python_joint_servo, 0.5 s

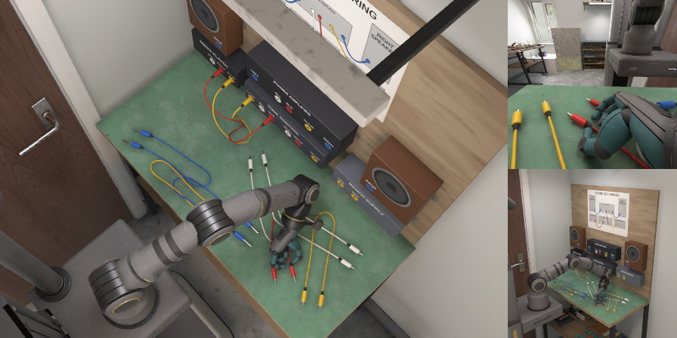R joints 14 62 4 67 149 -97 33, 422 -203 -1, -17 -66 -73, -95 31 -6, 9, tips 14 24 90, 15 54 91, 6 36 63. Torso joints 539. Base. Camera 91 -425 1593, 26 28 -92, 74 -68 0
arm.servo_j([0.244, 1.086, 0.065, 1.165, 2.594, -1.684, 0.581])
arm.gripper.move(0.009)
arm.move_thumb(0.014, 0.024, 0.090)
arm.move_index(0.015, 0.054, 0.091)
arm.move_middle(0.006, 0.036, 0.063)
torso.move(0.539)
base.move(0.000, 0.000, 0.000)

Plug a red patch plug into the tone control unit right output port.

arm.servo_j([0.245, 1.095, 0.066, 1.159, 2.593, -1.681, 0.581])
arm.gripper.move(0.002)
arm.move_thumb(0.014, 0.028, 0.090)
arm.move_index(0.015, 0.048, 0.092)
arm.move_middle(0.006, 0.037, 0.063)
